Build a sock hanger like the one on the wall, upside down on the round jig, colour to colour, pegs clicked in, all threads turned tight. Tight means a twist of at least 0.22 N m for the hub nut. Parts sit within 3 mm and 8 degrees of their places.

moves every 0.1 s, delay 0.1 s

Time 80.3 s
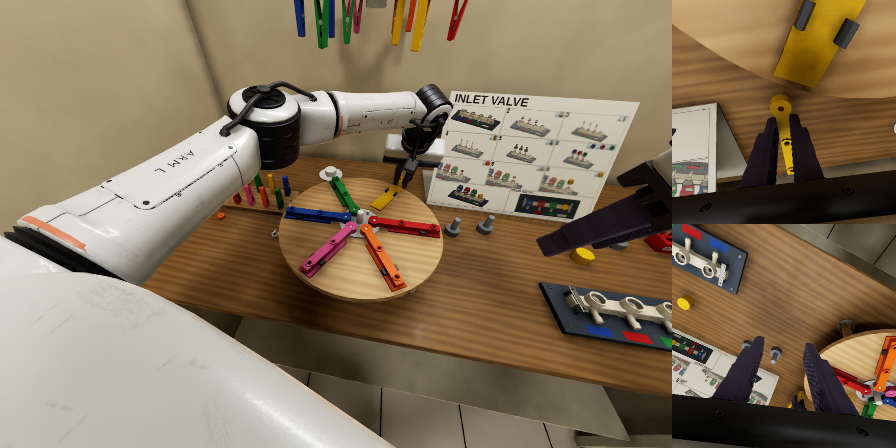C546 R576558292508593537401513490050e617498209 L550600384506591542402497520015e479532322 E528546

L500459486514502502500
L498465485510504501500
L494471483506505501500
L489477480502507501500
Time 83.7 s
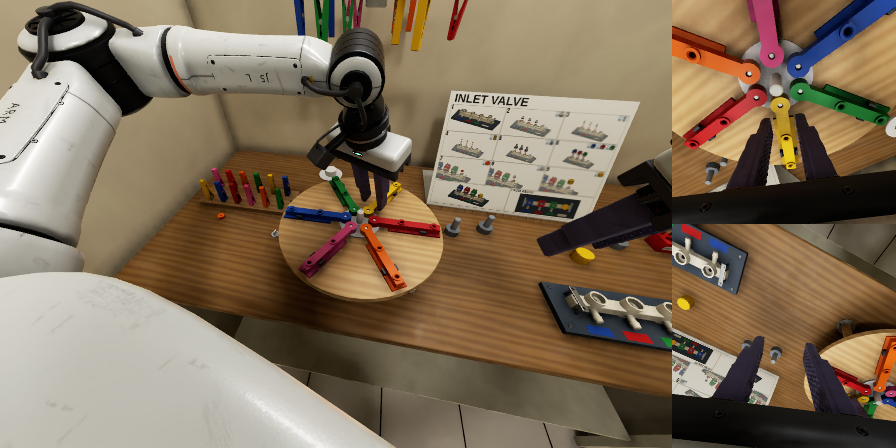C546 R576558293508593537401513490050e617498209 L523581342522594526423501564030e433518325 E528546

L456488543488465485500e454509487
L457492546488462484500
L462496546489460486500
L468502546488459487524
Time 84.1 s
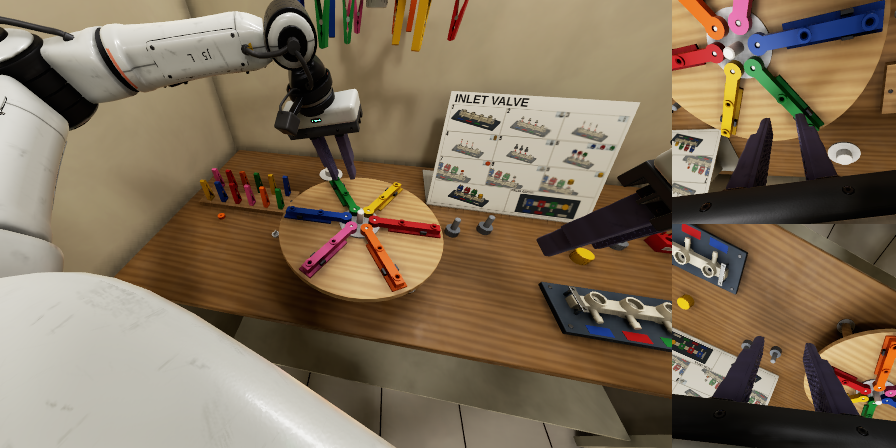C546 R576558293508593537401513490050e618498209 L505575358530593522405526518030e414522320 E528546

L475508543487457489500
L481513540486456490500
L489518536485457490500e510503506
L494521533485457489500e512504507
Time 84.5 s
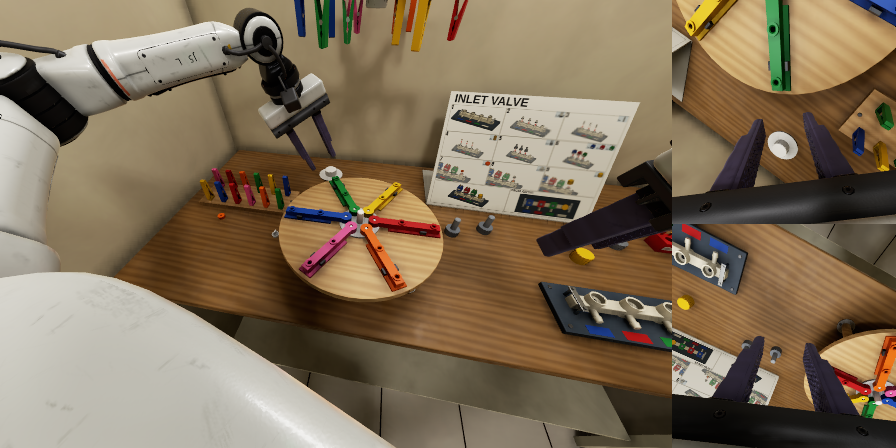C546 R576558292508593537401513490050e618498209 L493578377531592523422539452054e411526319 E528546

L498522532486456489500e515505508
L501521531487457489500
L504518531488458489500
L506516531489458489500
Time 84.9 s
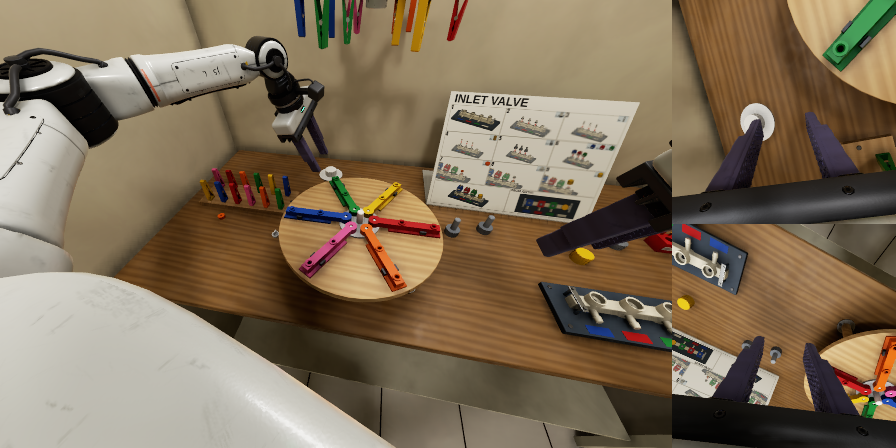C546 R576558292508593537401513490050e618498209 L492588392531592523477531408054e418528323 E528546

L508514531490458489500
L509513531492459489500
L510512530494460488500
L510512529495462488500
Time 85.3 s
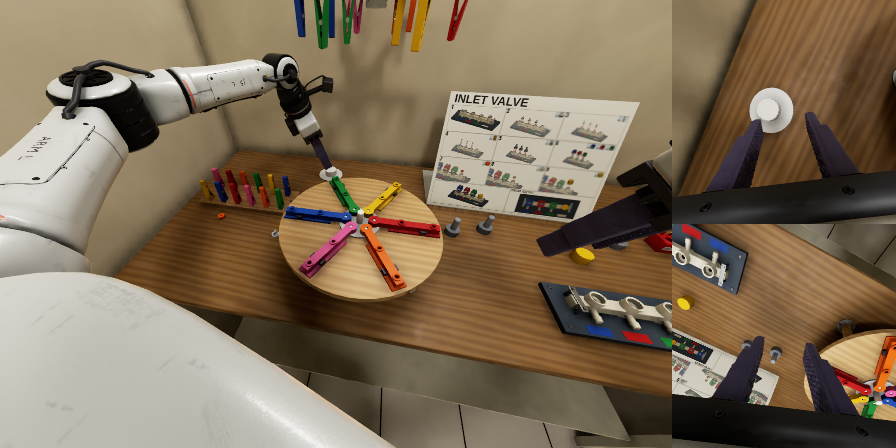C546 R576558292508593537401513490050e617498209 L495595406530591528541514410054e429531327 E528546

L508511523497471490500
L505510514499482493500
L502505507501491497500
hold
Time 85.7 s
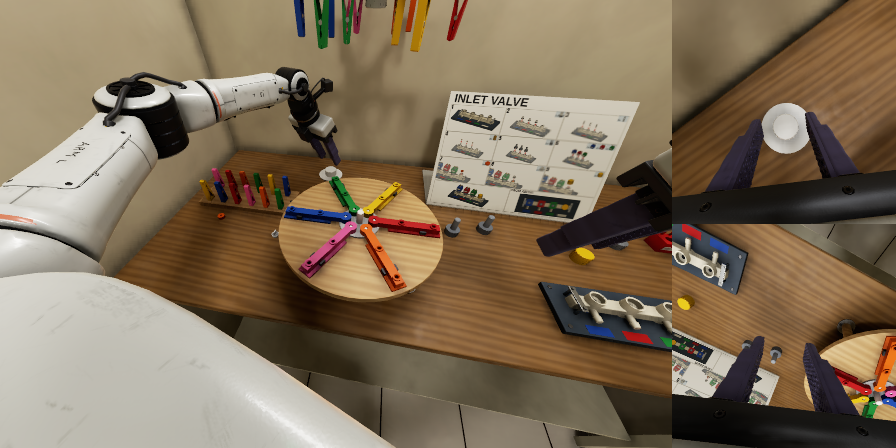C546 R576558292508593537401513490050e617498209 L498600415529589536577500436054e437535329 E528546

hold
L500500500
L500501500
L500507500
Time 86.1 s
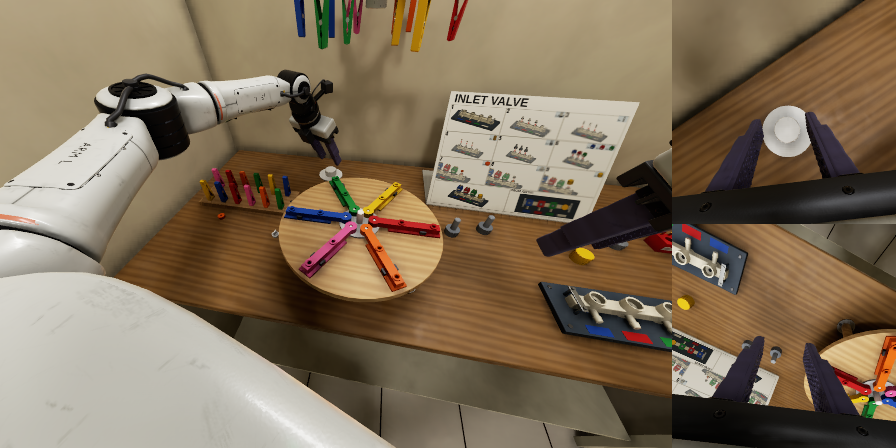C546 R576558292508593537401513490050e618498209 L498600416529588538579500439054e437535329 E528546

L500513499
L500518499
L500520499
L501519500e503506500
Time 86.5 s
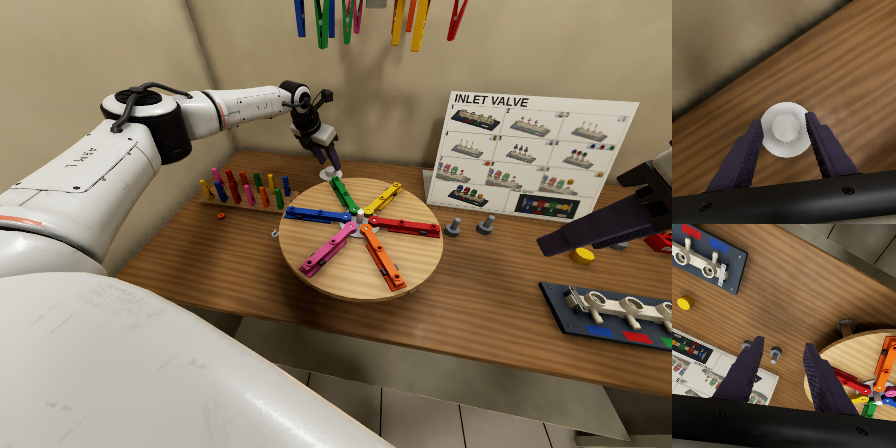C546 R576558292508593537401513490050e618498209 L498606416529588537579500438054e437537329 E528546

L501515500e503505501
L500508500e501502499
hold
hold
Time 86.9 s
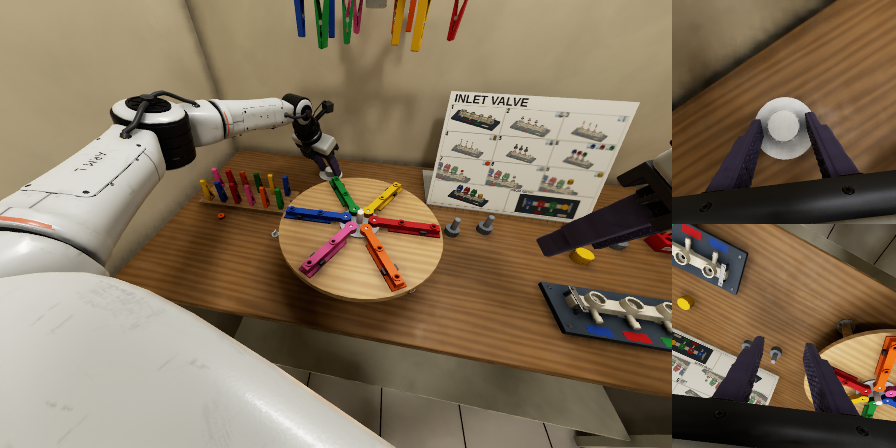C546 R576558292508593537401513490050e618498209 L498612415529588537579501438054e438539329 E528546

hold
L500500500499500500460
L500500500499500500460
L500500500500500500460
L500500500500500500460
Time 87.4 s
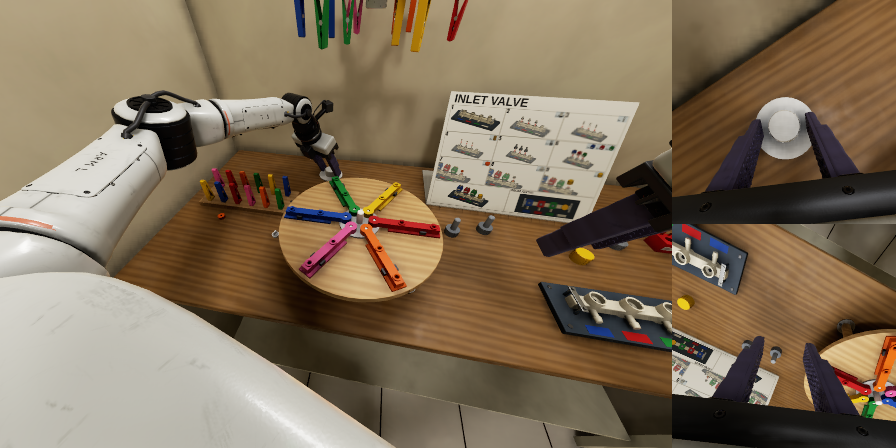C546 R576558292508593537401513490050e618498209 L498612416529588537579500438051e438539329 E528546

L500500500500500500490
L501500500500500500490
L500498499500500500490
L500490499
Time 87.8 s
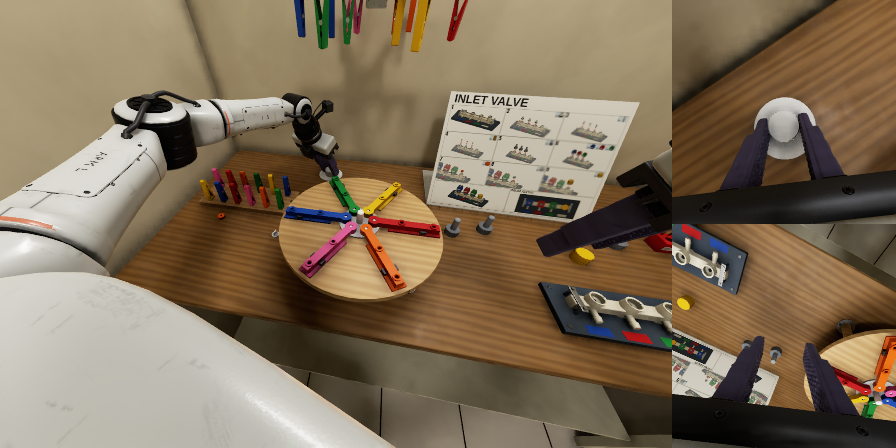C546 R576558292508593537401513490050e618498209 L498612416529588537579500438037e438539329 E528546

L499480497501501499500
L496472485502504495500
L492467472504508491500
L490463462504510489500
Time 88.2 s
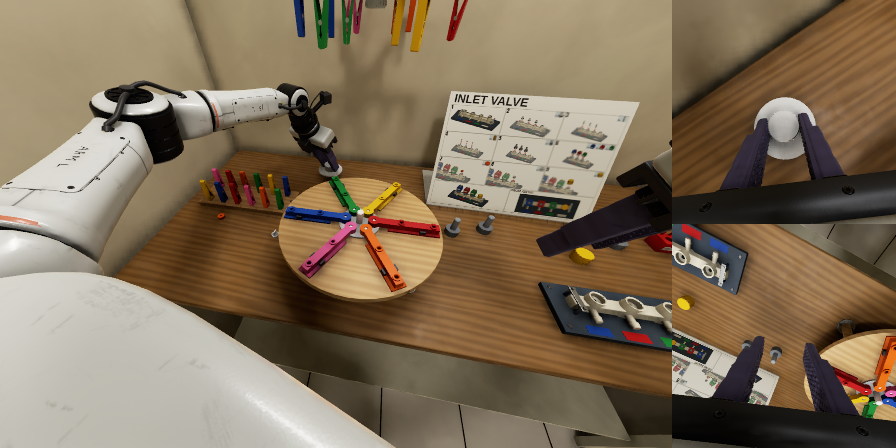C546 R576558292508593537401512490050e617498209 L498604413532587538577499436037e431535328 E528546

L491460455504511488500
L493459451504511489500
L496459450504510491500
L500462451502509494500
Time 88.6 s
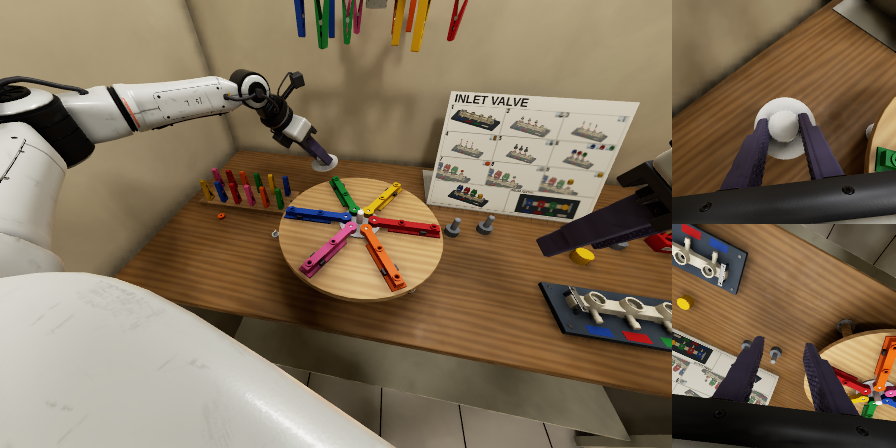C546 R576558293508593537401512490050e618498209 L494587394552577538566492425037e405533317 E528546

L504469454501508497500
L507477456501507500500
L511482458500506502500
L515487458499506503500
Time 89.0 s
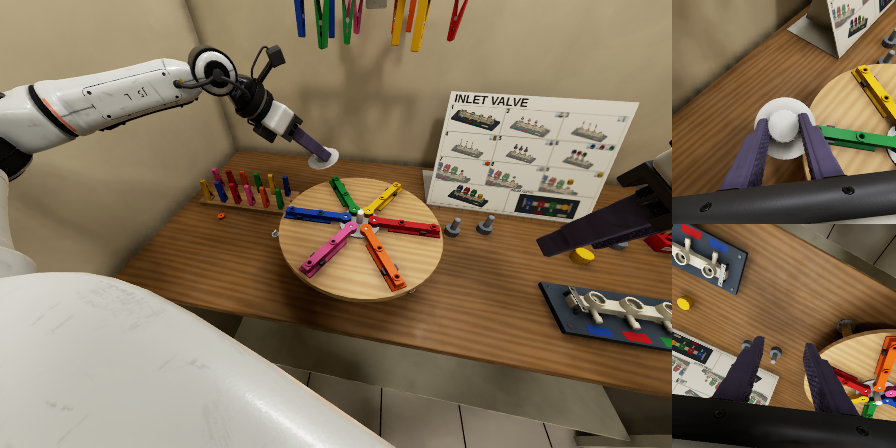C546 R576558292508593537401512490050e618498209 L495573374560573534557492418037e394533308 E528546

L517492458499506505500e504489502
L520497458499506507500e510486507
L522501457498507508500
L525507454497508510500
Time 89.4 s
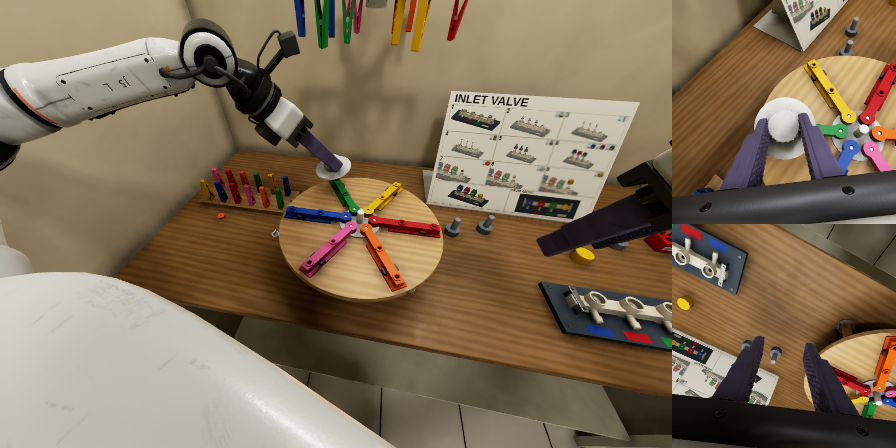C546 R576558292508593537401513490050e618498209 L502568355557577529550496413037e395529309 E528546

L528512451497509512500
L524513458497508511500
L516512472498506508500
L508508486
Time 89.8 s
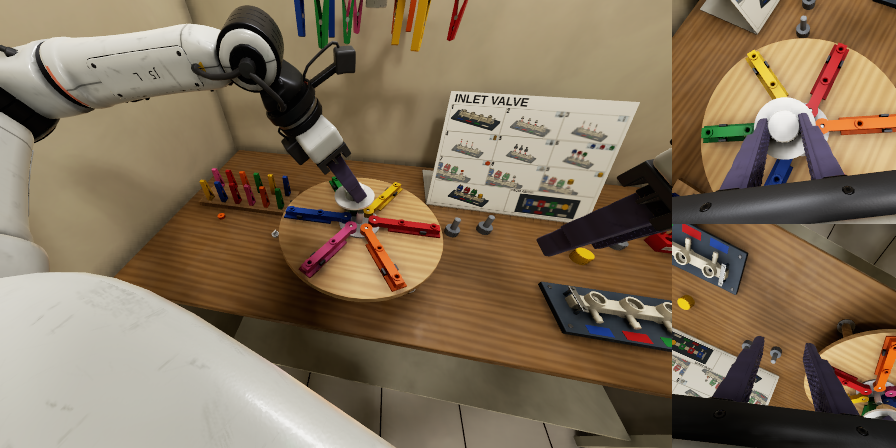C546 R576558293508593537401513490050e617498209 L513573335546587519539500408037e408523317 E528546

hold
L500501499
hold
hold
